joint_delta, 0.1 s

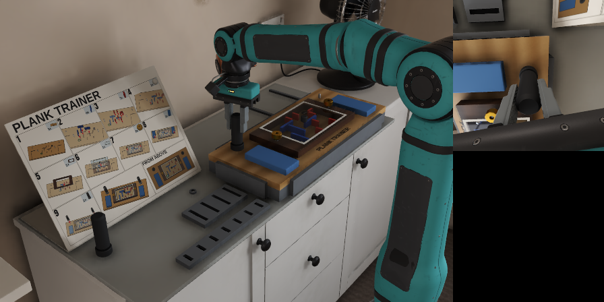R joints -13 -6 109 0 77 68, 578 123 132, 0 0 -100, 82 57 0, 29. Camera -563 661 792, 79 -35 -50, -42 -91 -3

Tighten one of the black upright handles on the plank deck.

R500500500500500522471
